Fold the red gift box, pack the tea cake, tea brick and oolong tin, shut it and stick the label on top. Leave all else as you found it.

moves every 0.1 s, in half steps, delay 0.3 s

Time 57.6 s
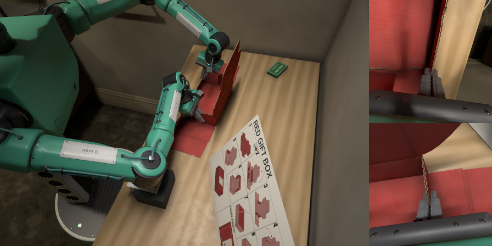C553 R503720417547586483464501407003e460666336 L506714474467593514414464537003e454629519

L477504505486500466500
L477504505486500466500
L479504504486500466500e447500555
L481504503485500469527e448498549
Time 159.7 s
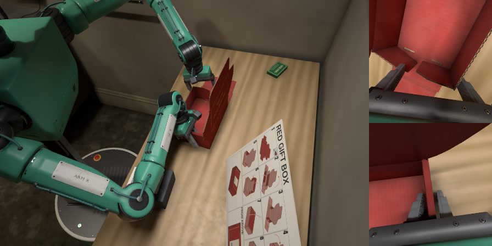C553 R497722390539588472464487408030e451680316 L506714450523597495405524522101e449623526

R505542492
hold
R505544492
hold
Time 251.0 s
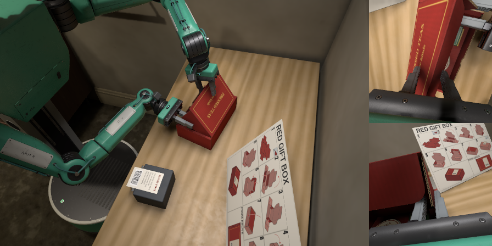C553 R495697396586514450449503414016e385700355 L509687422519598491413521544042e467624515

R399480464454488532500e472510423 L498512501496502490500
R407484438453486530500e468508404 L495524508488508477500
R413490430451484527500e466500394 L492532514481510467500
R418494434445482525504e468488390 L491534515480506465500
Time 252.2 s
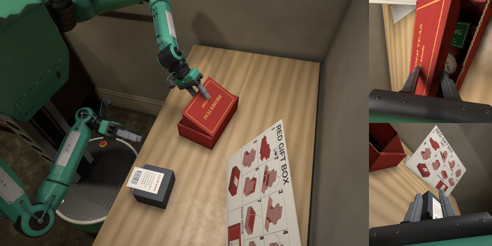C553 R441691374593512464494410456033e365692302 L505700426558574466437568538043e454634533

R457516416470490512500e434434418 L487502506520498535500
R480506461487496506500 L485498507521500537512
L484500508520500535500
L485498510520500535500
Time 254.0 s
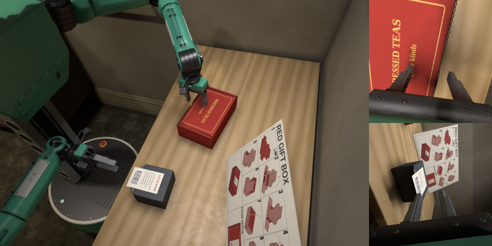C553 R427695353595514472514401495033e351676280 L497708430509599495414510550070e464630519

R502504499 L498496501501498502497
R518528491 L502456496499492503500
R535550485499498498497 L509416487498480501493
R541546483 L519424474496460500500e513472480
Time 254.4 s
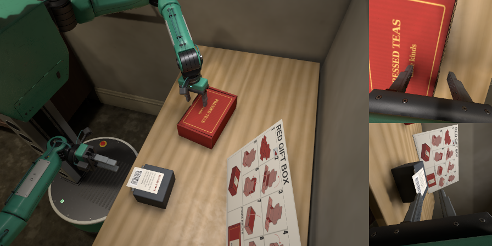C553 R428696353595514472514401495033e351676280 L497708430508600495414510550068e464630519

R538530485 L527458464492444503494
R539518487501500502494e520492502 L532480461492436503500
R536510489501500502470e520490502 L531486464491434501494
R520504494 L530486465491434501500
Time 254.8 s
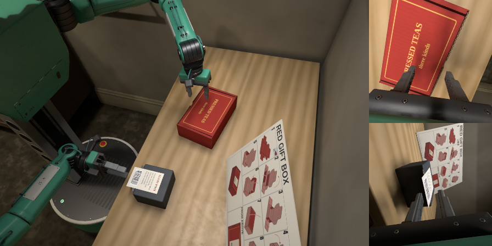C553 R436705350595513473513401496030e352677280 L501695425508599494403509524055e466626516

R503500498 L530484465491436501494
L530486465491436501500
L530488465491434501494
L531486464491434501500
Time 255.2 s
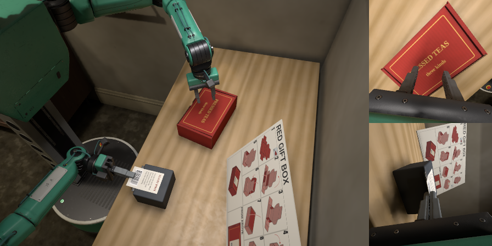C553 R441706349595514473513401495000e355676281 L509692418510599492403508475043e469627509

L531486464491434501493e512500459
L533486463491436501500e513496454
L531486464491440501500
L518490477493462500500
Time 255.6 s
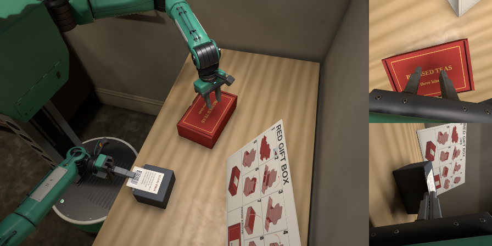C553 R441706349595513473513401495000e354676281 L516690410513599492427504432030e472627501

hold
hold
R502502499
hold
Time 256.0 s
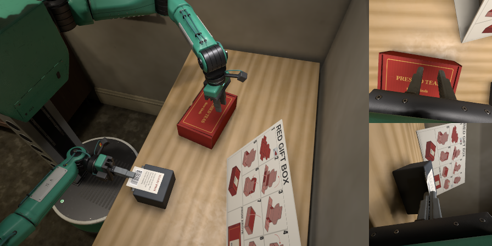C553 R441706349595513473513401495000e355676281 L520688405515598491450500413030e474627495

hold
L500500500
L501500502
hold
hold
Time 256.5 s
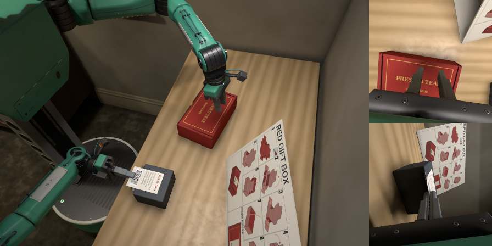C553 R441706349595513473513401495000e355676281 L520688405515598491449500414030e474627495

hold
R497462499
R499426503e514474489
R525414529498502501500
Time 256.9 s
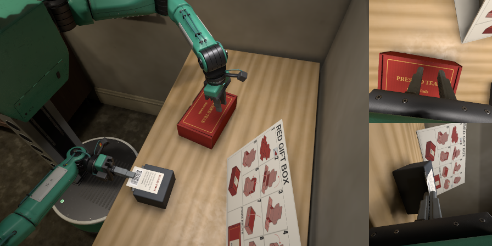C553 R441706349595513473513401495000e355676281 L521688405515598491449500414030e474627495

R559424560500506500500
R579440585500508500500e613522578
R584458596501510502500e619522598
R581470602501510502500e611522612
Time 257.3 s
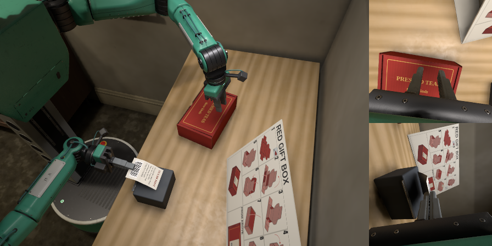C553 R447690355595514471513401495000e364674284 L521688405516598491449500414030e474627496

R580478603500510500500e599518620
R578486605500510500500e588514624
R576494606501510502500e577508629
R576500606501510502500e567502633
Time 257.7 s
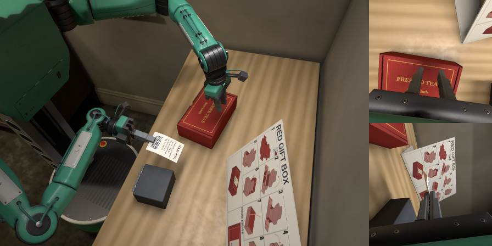C553 R465683376592515464514401494000e388679307 L521688405515598491449500414030e474627496

R576506606500510500500e555496636
R575516604500510500500e543494639
R571526602501510502500e532490641
R558542584502508503500e518492621
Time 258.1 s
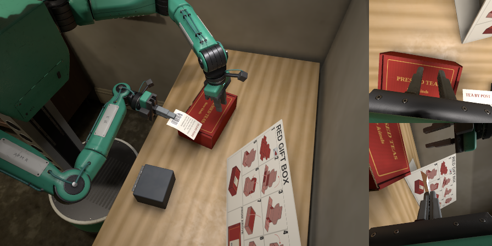C553 R483683400589516456514401493000e402679336 L521688405515598491449500414030e474627496

R530534547
R507516512
hold
hold
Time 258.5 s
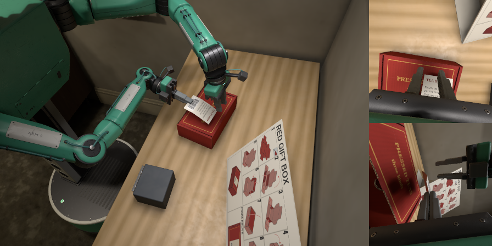C553 R495690418585518451516402491000e407677361 L521688406515598491449500414030e474627495

hold
L498498501
R498498497 L498498497 B499501500
R496498490 L496498490 B498503500
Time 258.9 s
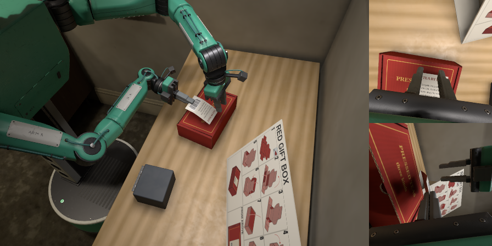C553 R495691417585518451516402491000e406678361 L521688405515598491449500414030e474627495

R496498486 L496498486 B497505500
R498498482 L498498482 B497508500
R501498478 L499498479 B496510500
R501498476 L499498477 B495511500
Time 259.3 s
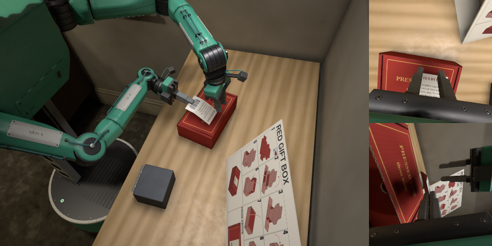C553 R495691417586518452516402491000e406678361 L521688405515598491449500414030e474627495

R497498473 L499498472 B494512500
R497496469 L497496469 B493513500
R499496468 L497496469 B493513500
R499498468 L497496469 B493513500
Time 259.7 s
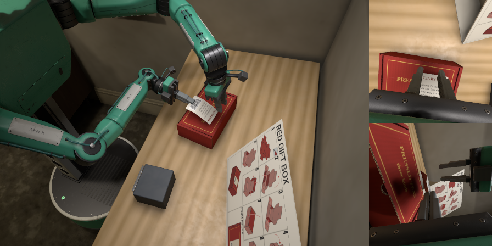C553 R495691417586518452516402491000e406678361 L521688405515598491449500414030e475628496

R499498468 L500498469 B493514500
R498498471 L500498469 B493514500
R497498473 L500498474 B494512500
R498498475 L498498475 B494511501
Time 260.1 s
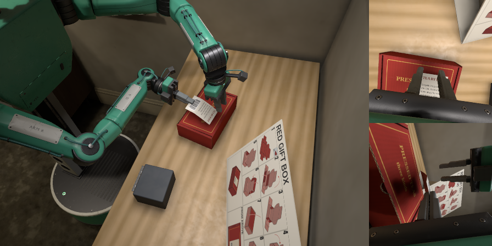C553 R495691417586518452516402491000e404679361 L521688405515598491449500414030e475628496

R499498477 L497498476e501494476 B495509501
R498498482 L495496482e502494477 B496508500
R497498488 L497496488 B497506500
R497498492 L498498494
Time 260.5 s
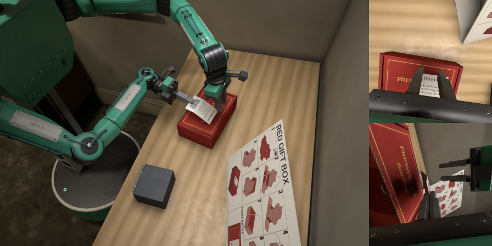C553 R495691418586518452516402491000e403679362 L521688405515598491450500414030e475628496

R498496497 B500501500
hold
hold
hold
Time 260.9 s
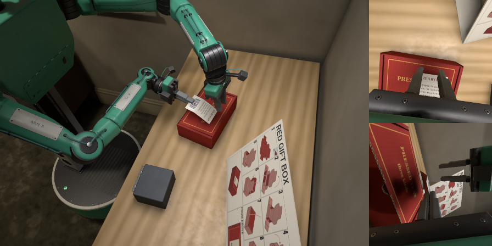C553 R495691418586518452516402491000e403679363 L521688406515598491450500414030e475628497

hold
hold
R498502501
R507526512502502503500
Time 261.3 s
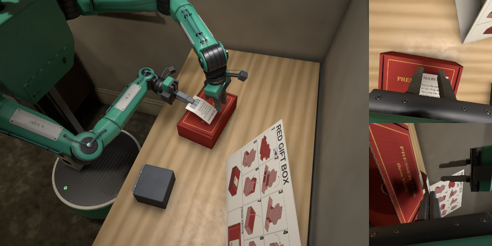C553 R495691418586518452516402491000e403679363 L521688406515598491449500414030e475628497

R515548524504502507500
R512550519503502505500
R502540506
R496520498501500502500
R496504498
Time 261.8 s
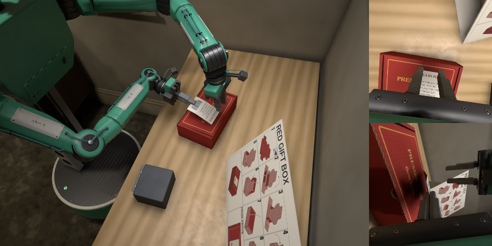C553 R497698421584522451519402489000e402681369 L521688406515598491449500414030e475628497

hold
hold
hold
hold
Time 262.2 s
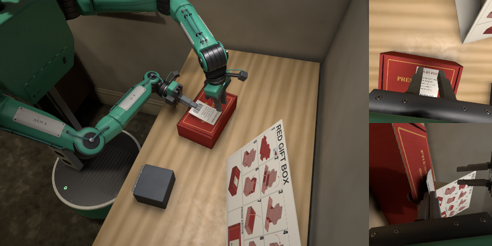C553 R498702421584523451519403489000e402682370 L521688406515598491449500414030e475628497

hold
R496496498
hold
hold
hold
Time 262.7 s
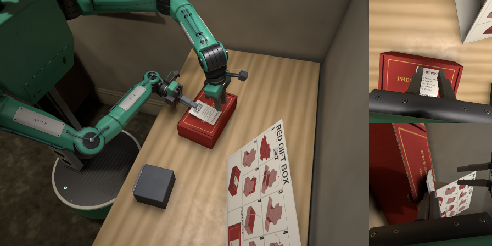C553 R497702421584523451520403489000e402682370 L521688406515598491449500414030e475628497

L481530507506500510500
R497498499 L467562516512500519500
L464578518513500520500
L471574514511498517500
L481560507506498510500
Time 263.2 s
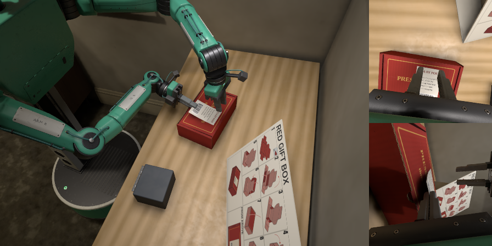C553 R497702421584523451520403489000e402682369 L519693407511599494450500414030e475631495

R497496499500500500514 L492540503502500503500e498516485
R499494498 L496520500
R499492498500498500508
R499492498
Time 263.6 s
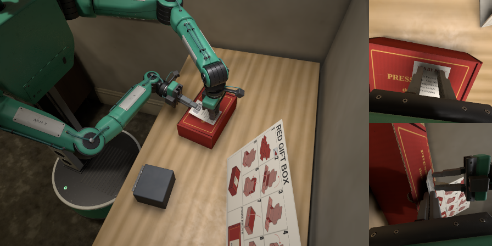C553 R498702421584523451520403489000e402682369 L514707409500600500450500413029e474636493

R496494500
R479494511
R459490521500500500510
R441484519501500502500e493508493
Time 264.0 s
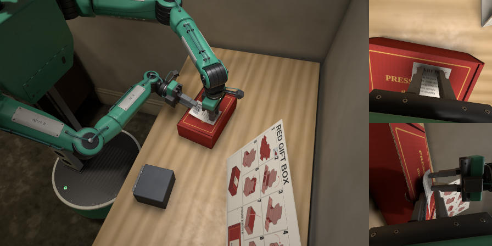C553 R497701421585523452520403489016e402682369 L514707409501600499450500413029e474636493

R429478512503502505522
R420468501505502508500
R413460493506500510523 L497514502
R409458487506500510500 L496496500
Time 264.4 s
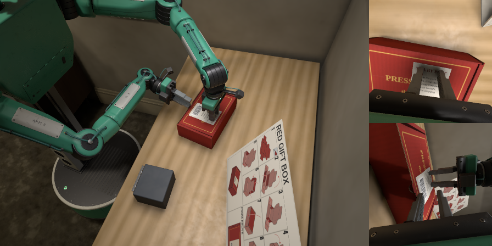C553 R487698425584524452521403488036e400684367 L514707409501600499450500413029e474636493

R414460488506502510500 L490480504
R445472492e484514494 L467478519
R477486498 L443490534
L454516529
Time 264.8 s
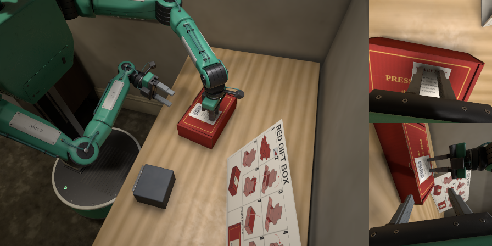C553 R469691423582532454528405484070e395688361 L514706409500600500450500413030e474636494

L482532509
L496526498
L498512497
L496496498
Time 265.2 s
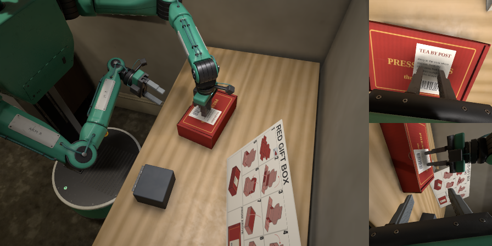C553 R464688423582534453529406483070e394689361 L506707415501600500450500413030e474637501

R499500498 L491478501
L466476517e501486523
L442490532e496494543
L455516526e495510527
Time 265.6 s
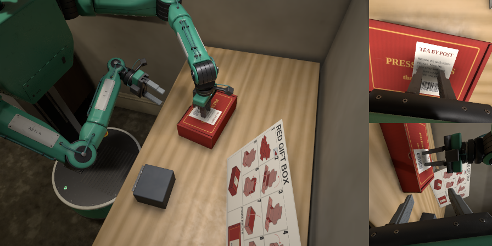C553 R465688422581534453530406483070e394689361 L505706414500600500450500413030e474636502

L482532509e497518502
L497526499e498514494
Le500506493
hold
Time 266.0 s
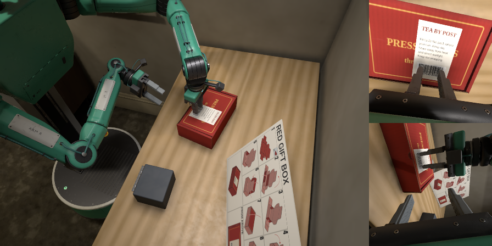C553 R464688423581534453529406483070e394689361 L497707419500600500450500413030e473636508

hold
hold
hold
R501500497
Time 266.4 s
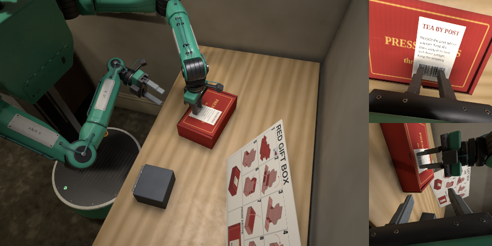C553 R464688422581534453529406483070e394689361 L497707419501600500450500413030e473636508

hold
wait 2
L502456499492500484523
L508396502481500467540
L518358510473500453540
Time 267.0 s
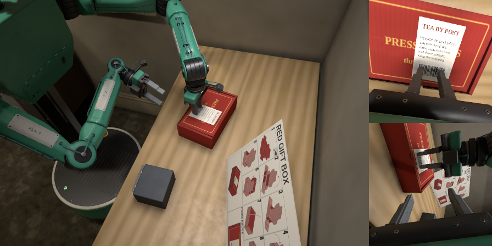C553 R464688422581534453529406483070e394689361 L497707419501600500450500413030e473636508

L520368520471500450521e483454582
L514416515480500468500e486472553
L505470504493500488500e495492515
Le501502497
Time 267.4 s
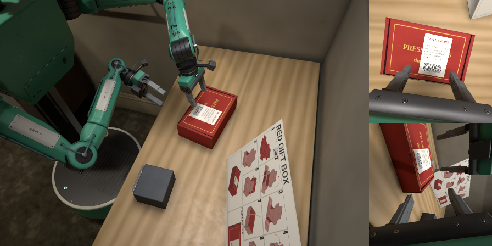C553 R465688422581534453529406483070e394689361 L501683421531594483450501413080e471627523

R501500497
hold
hold
hold
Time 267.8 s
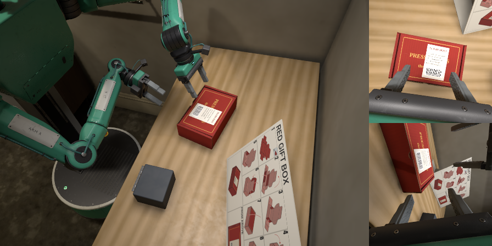C553 R465689422581534453529406483070e394689361 L502680422536591480450500413080e470626525

hold
hold
hold
hold
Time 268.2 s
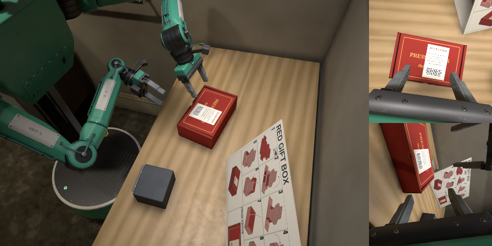C553 R465688422581534453529406483070e394689361 L502679422536591480450500413080e470626526

hold
hold
hold
hold
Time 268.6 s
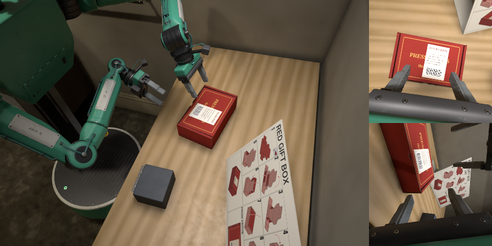C553 R465688422581534453529406483070e394689361 L502679422536591480450500413080e470626526

hold
hold
hold
hold
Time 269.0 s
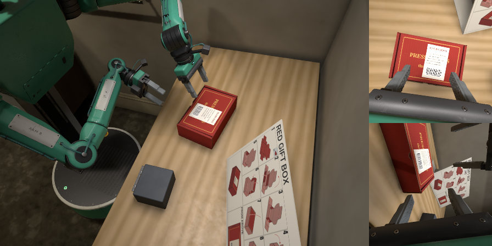C553 R465688422581534453529406483070e394689361 L502679422536591480450500413080e470626526

done
